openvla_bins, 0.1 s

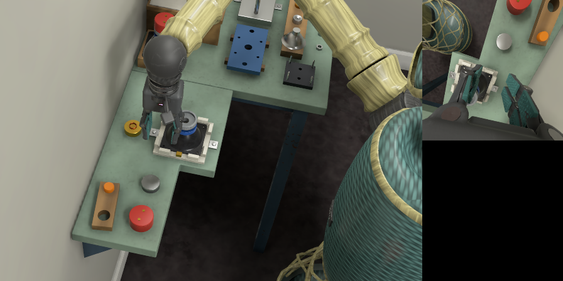R -112 -26 1490, -9 61 79, -99 -16 1, 52. Camera 1273, 9 -61 -79

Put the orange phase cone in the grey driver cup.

117 137 122 132 103 97 105
